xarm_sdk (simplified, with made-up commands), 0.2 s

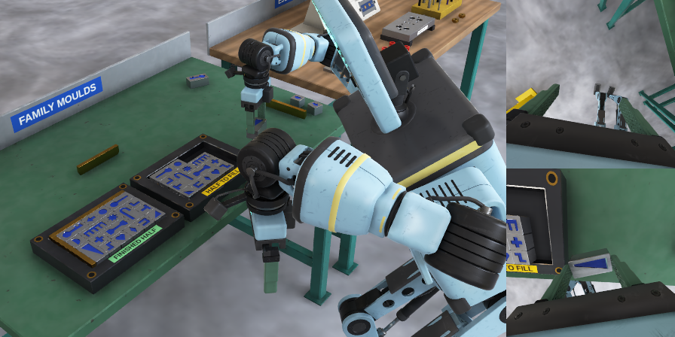R 369 -423 104, -1 0 -100, -46 -89 1, 72. L 443 315 275, 0 0 -100, 0 -100 0, 110. Base. Camera 552 1071 997, -9 -81 -57, -99 12 0
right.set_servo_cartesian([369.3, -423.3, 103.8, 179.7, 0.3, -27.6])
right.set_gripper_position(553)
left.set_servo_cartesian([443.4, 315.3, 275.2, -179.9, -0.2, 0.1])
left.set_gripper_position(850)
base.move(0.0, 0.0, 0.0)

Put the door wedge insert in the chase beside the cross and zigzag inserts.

right.set_servo_cartesian([395.4, -400.4, 104.2, 180.2, 0.1, -5.9])
right.set_gripper_position(475)
left.set_servo_cartesian([443.2, 315.6, 275.1, -180.0, -0.2, 0.1])
base.move(0.1, -0.3, 0.0)
